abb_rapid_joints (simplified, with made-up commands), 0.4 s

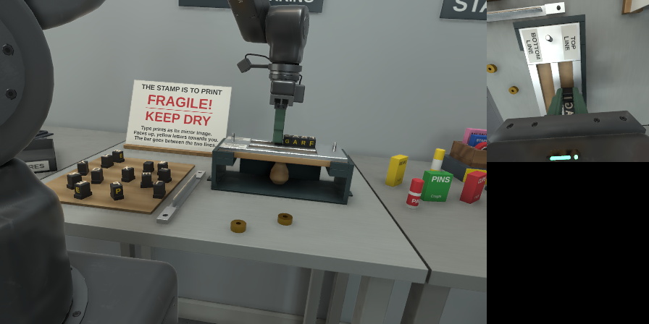R joints 17 47 76 0 57 -105, 575 -227 107, 0 0 -100, 100 -3 0, 18. Torso joints 468. Base. Camera -85 -207 251, 95 8 -31, 10 -99 6
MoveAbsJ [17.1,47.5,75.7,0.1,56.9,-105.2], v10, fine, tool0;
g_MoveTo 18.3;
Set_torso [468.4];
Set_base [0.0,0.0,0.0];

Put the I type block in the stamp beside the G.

MoveAbsJ [17.3,47.8,75.6,0.2,56.8,-105.4], v10, fine, tool0;
g_MoveTo 33.3;
